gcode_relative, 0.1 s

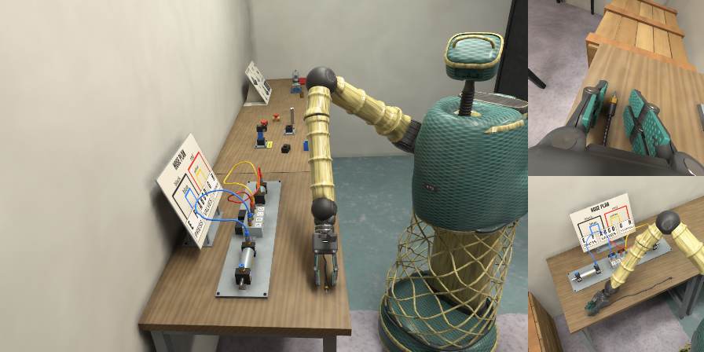R 800 72 912, 45 56 -69, 77 -63 -1, 38. Base. Camera 1415 792 1793, -45 -76 -46, -84 54 -8

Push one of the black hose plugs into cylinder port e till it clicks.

G4 P0
